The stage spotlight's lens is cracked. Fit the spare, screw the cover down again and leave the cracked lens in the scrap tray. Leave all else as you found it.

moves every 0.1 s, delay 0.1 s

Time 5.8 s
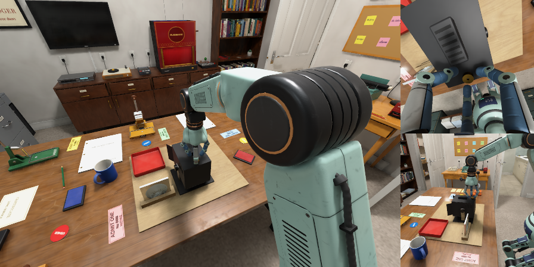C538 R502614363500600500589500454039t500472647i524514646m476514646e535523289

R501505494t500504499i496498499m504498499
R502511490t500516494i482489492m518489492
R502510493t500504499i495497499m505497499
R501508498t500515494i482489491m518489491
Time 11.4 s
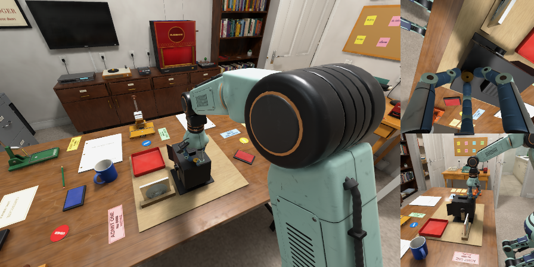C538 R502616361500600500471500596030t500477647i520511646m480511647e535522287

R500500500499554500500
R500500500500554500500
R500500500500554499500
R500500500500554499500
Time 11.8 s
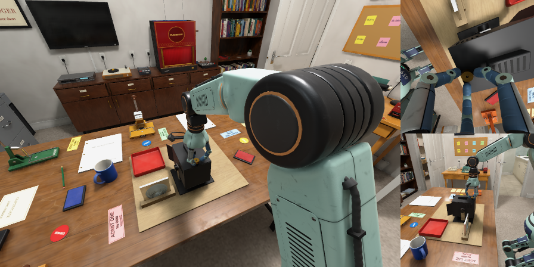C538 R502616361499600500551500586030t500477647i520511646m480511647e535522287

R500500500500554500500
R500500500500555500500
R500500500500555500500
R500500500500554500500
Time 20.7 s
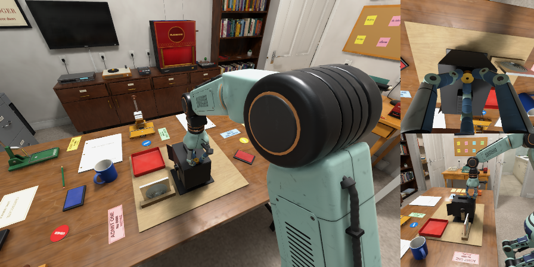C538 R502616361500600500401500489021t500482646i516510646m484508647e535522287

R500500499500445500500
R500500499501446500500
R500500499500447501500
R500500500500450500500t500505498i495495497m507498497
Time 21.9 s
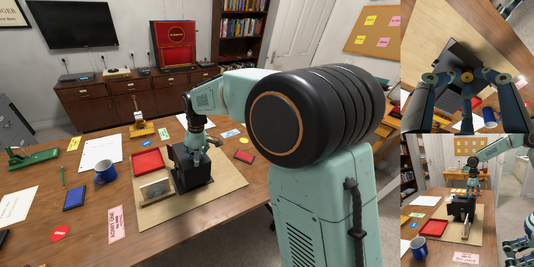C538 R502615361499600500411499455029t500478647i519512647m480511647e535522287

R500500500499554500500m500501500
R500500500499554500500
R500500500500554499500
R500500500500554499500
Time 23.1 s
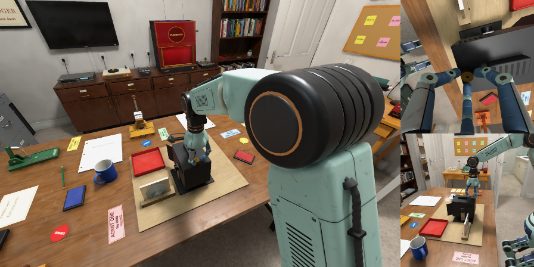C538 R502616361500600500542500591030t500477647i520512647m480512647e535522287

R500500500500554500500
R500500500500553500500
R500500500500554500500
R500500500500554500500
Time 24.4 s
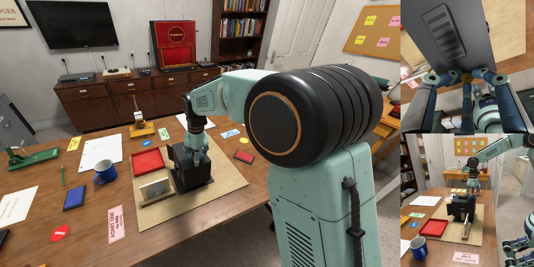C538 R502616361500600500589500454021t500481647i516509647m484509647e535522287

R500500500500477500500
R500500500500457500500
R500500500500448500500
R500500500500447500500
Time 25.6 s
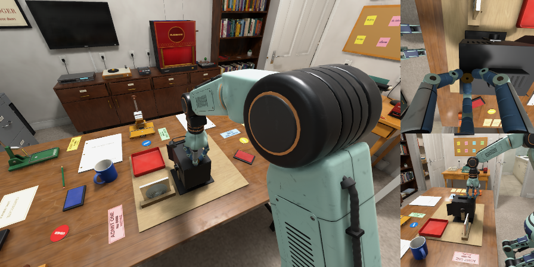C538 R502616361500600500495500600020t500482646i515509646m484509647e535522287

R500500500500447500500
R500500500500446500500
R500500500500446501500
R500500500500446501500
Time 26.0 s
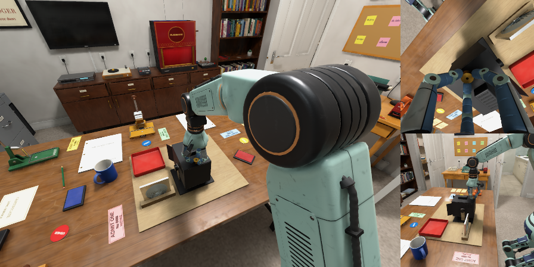C538 R502616361500600500424500565020t500482647i515509646m484509647e535522287

R500500500501446500500
R500500500501446500500
R500500500500446500500
R500500500500445500500
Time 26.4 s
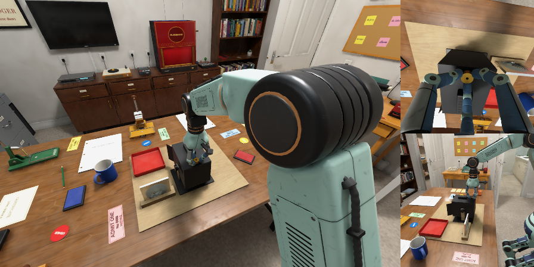C538 R502616361499600500401500488020t500482647i515509646m484509647e535522287

R500500500500446500500
R500500500500447500500
R500500500500446500500
R500500500500450500500t500505498i495496497m507496497
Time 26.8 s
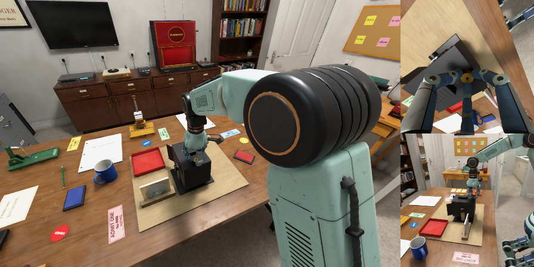C538 R502616361500600500441500419020t500482647i515509646m484509647e535522287

R500499500500469500500t500502499i498498499m502499499
R500499500500493500500t500499500i501501500m499501500
R500498500500521500500t500497500i503502500m497502500
R500498500500543500500t500496500i503502500m497502500
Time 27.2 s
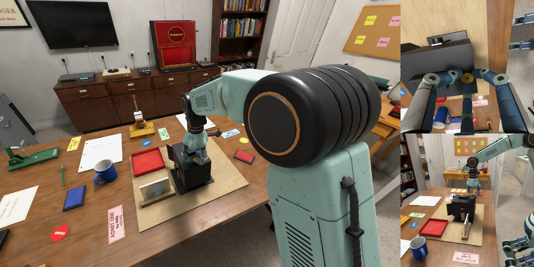C538 R502616361500600500469500405023t500481647i517510647m483510647e535522287

R500498500500553500500
R500499500500554500500m498501500
R500500500500554500500i501500500
R501500500500554500500
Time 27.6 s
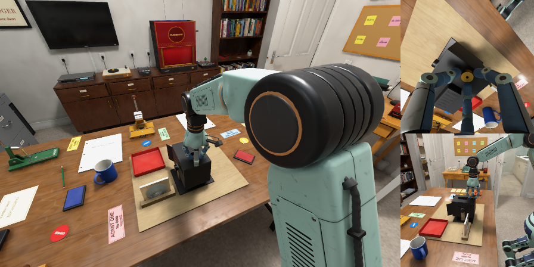C538 R502615361500600500411500455030t500477647i519512647m480512647e535522287

R500500500500554500500
R500500500499554500500
R500500500499554500500
R500500500500554500500
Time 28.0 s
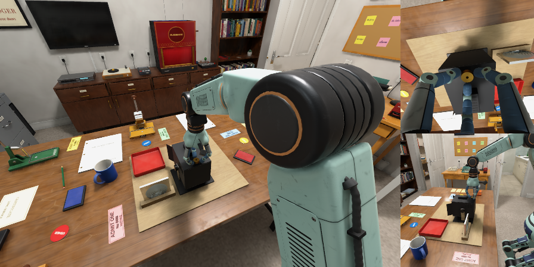C538 R502615361499600500406500535030t500477647i520512647m480512647e535522287

R500500500500554500500
R500500500500554500500
R500500500500553500500
R500500500500554500500
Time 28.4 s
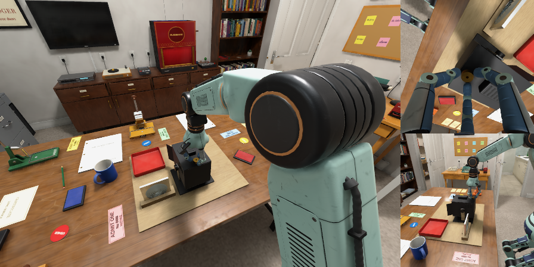C538 R502615361499600500462500593030t500477647i520511647m480512647e535522287

R500500500499554500500
R500500500499554500500
R500500500500554500500
R500500500500554499500
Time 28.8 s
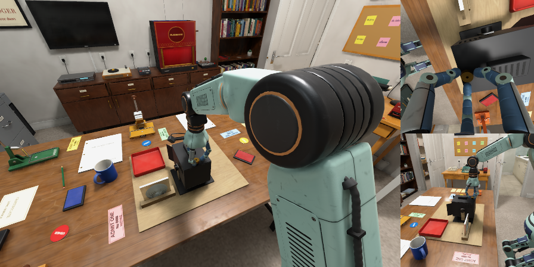C538 R502615361499600500542500591030t500477647i520511647m480512647e535522287

R500500500500554499500
R500500500500555500500
R500500499500553500500
R500500500500554500500
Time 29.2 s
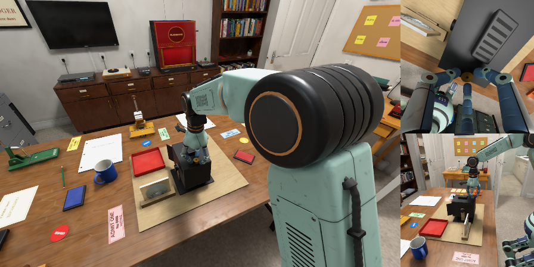C538 R502615361500600500595500530030t500477647i520511647m480512647e535522287

R500500500500554500500
R500501500500549500500t500505500i496497500m505497500
R500502500500531500500
R500503500t500505500i496498500m505497499
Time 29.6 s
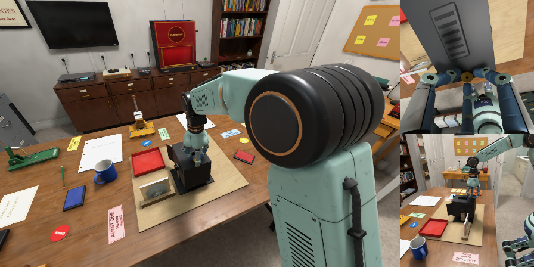C538 R502616361500600500591500458026t500479647i518510647m482511647e535522287

Rt500501500m505496499
Rt500503498i496498498m504497498
Rt500507497i492495496m508495496
hold
R500500500500496500500t500505498i494497497m506497497
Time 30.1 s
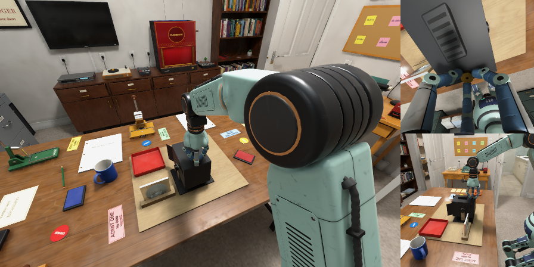C538 R502616361500600500589500454021t500481646i516509646m485509647e535522287

R500500500500477500500
R500500500500457500500
R500500500500448500500
R500500500500446500500t500505498i494495497m507497497
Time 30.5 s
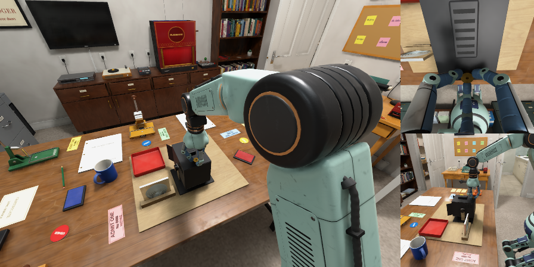C538 R502616361500600500600500496021t500482646i516510646m484509647e535522287

R500500500500445500500t500506498i493495497m508496497
R500500500500446501500t500507497i492494496m509496496
R500500500500446501500
R500500500500446500500
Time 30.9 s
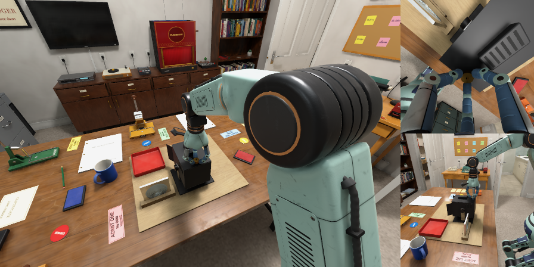C538 R502616361499600500570501571021t500482646i516509646m484509647e535522287

R500500500500446500500
R500500500500446500500
R500500500500446500500
R500500500500445501500
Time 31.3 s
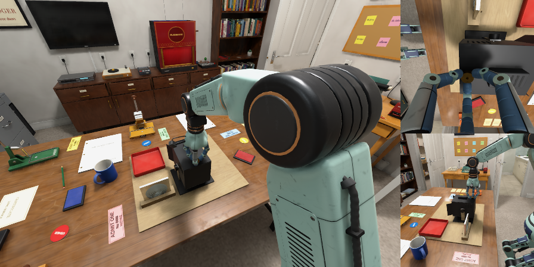C538 R502616361500600500496500600020t500482646i516509646m485509647e535522287

R500500500500446501500
R500500500500446500500
R500500500500446500500
R500500500500446500500
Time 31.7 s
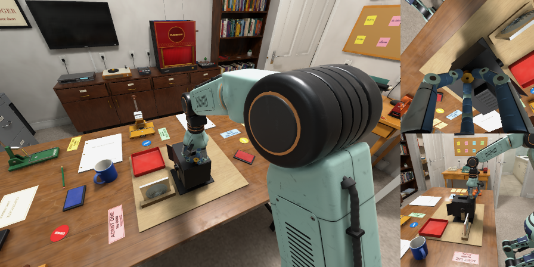C538 R502616361500600500424500565020t500482646i516509646m485509647e535522287

R500500499500446500500
R500500499500447500500
R500500500500446501500
R500500500500446501500
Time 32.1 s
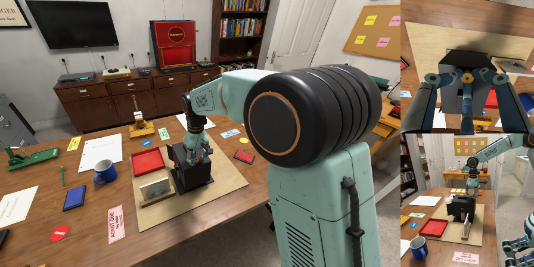C538 R502616361500600500401500489020t500482646i516509646m484509647e535522287

R500500500501446500500
R500500500501446500500
R500500499500446500500
R500500500500450500500t500505498i494496497m507497497
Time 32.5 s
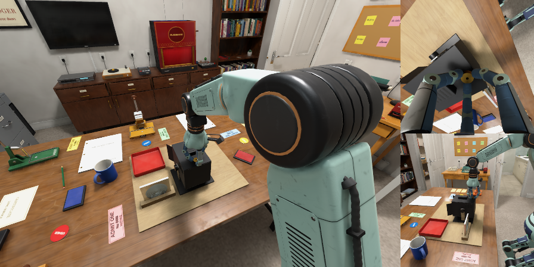C538 R502616361499600500441500420020t500482646i516509646m484509647e535522287

R500499500500468500500t500502499i498499499m503499499
R501499500500492500500t500499500i501501500m499501500
R501499500500521500500t500497500i503501500m497502500
R500498500500543500500t500497500i503501500m497502500
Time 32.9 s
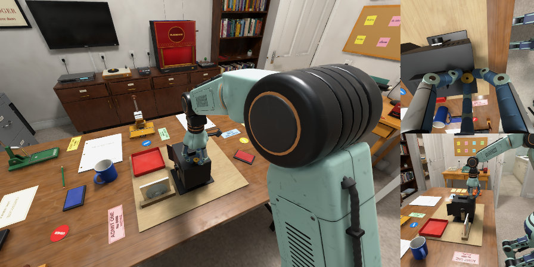C538 R502616361500600500469500405023t500481647i517510646m483510647e535522287

R500498500500551500500
R500500500500554500500m498501500
R500500500500554500500t500499500
R500500500499553500500
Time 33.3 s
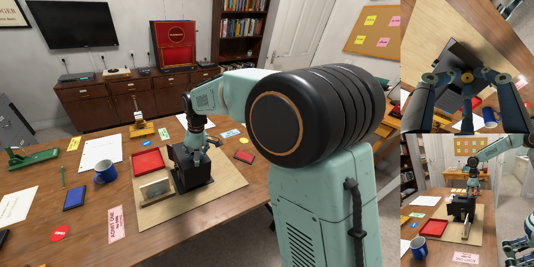C538 R502616361499600500411499454029t500478646i519511646m480512647e535522287

R500500500499553500500t500499500
R500500500500553499500i501501500
R500500500500553499500
R500500500500553500500
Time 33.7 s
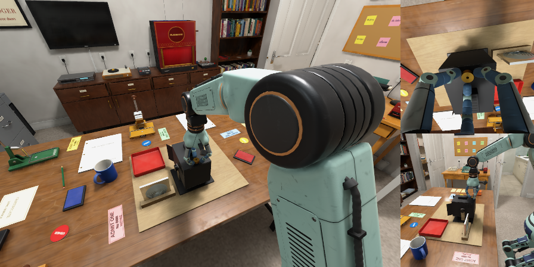C538 R502616361500600500406500533030t500477646i520511646m480512647e535522287

R500500500500554500500
R500500500500554500500
R500500500500553500500
R500500500500549500500t500505500i496498500m505497500
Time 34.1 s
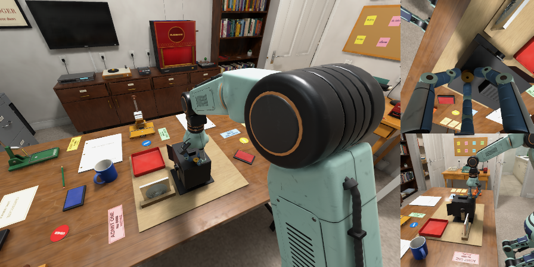C538 R502616361500600500459500591031t500477646i520512647m480512647e535522287

R500501500500530500500
R500503500500510500500t500505500i496498500m505497500
Rt500501500i496497500m505497499
Rt500502499i498499499m503498498
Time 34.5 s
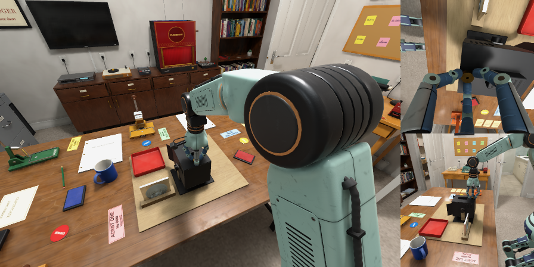C538 R502616361500600500495500600023t500481647i517510647m484510647e535522287

Rt500505498i494496497m507496497
Rt500507496i492495495m509495495
R500500500500496500500t500507497i492495496
R500500500500477501500
R500500500500457501500
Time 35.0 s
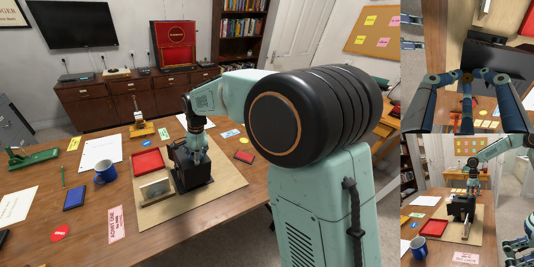C538 R502616361500600500488500599020t500482646i516510646m485509646e535522287

R500499500500448500500m508496496
R500499500500446500500
R500500499500446500500
R500500499500446500500
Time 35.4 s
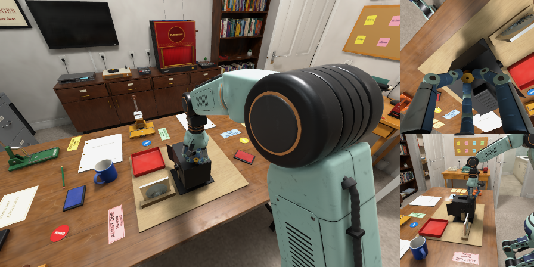C538 R503616361499600500421500562021t500482646i516510646m485509646e535522287

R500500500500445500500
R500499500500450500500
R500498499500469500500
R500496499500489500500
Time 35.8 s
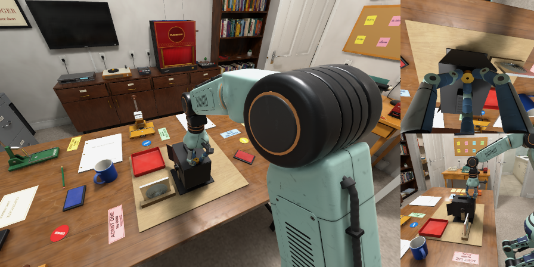C538 R502616361500600500400500491021t500482646i516510646m485509646e535522287

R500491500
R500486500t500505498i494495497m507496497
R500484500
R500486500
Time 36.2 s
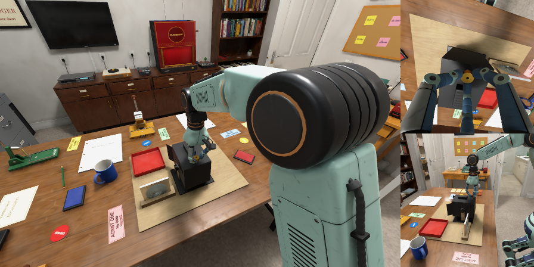C538 R502612361500600500401500487021t500482646i516510646m485509646e536521286

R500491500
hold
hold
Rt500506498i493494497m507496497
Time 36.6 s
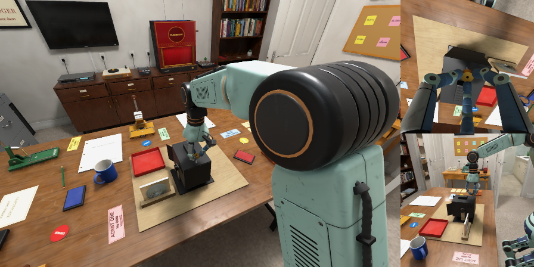C538 R502608361500600500401500487020t500482646i516510646m485509646e536521285

R502500501i493494496
R513500503t500507497
R527500505500501500500
R540505508500504500500
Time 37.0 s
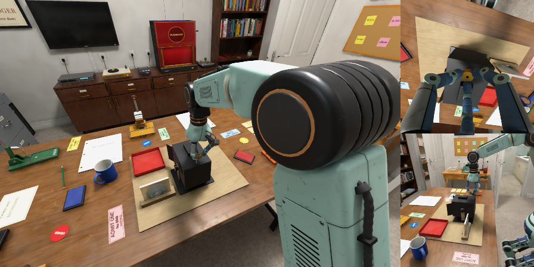C538 R506609362500600499401500487020t500482647i517509646m486509646e537520285

R547512509500506500500
R546522509501506500500
R541531508501507499500
R532541506500507499500
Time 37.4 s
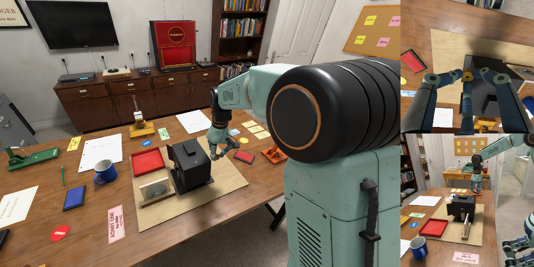C538 R526616365499600500400499495020t500482646i517509646m486509646e541520286

R522547504500506500500
R515551503500507500500
R510551502501507499500
R506550501501506499500
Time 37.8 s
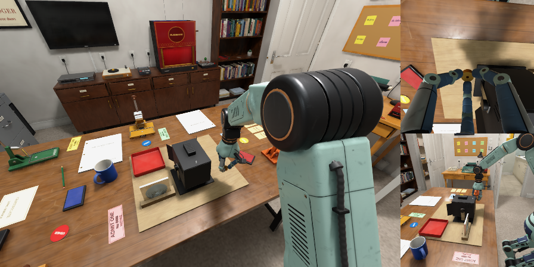C538 R535637367499600500400499506020t500482646i517509646m486509646e543525295

R503545500500504500500
R502536500500502500500
R501526500
R500518499
